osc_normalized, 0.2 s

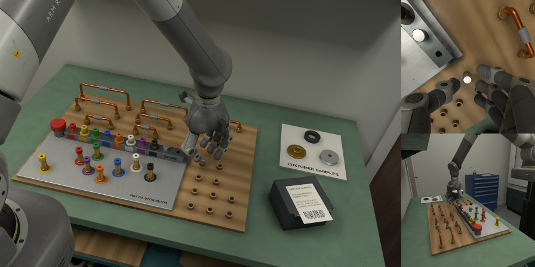R 600 -206 67, 5 -4 -100, 82 -57 7, 26, tips 0 -26 176, 30 23 178, 0 23 178, -30 23 178. Base. Camera -120 -318 758, 75 13 -65, 26 -96 9

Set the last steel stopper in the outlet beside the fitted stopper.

[-0.006, 0.001, -0.044, 0.000, 0.000, 0.000, 0.65, 0.000, 0.000, 0.000, 0.000, 0.000, 0.000, 0.000, 0.000, 0.000, 0.000, 0.000, 0.000, 0.000, 0.000, 0.000]
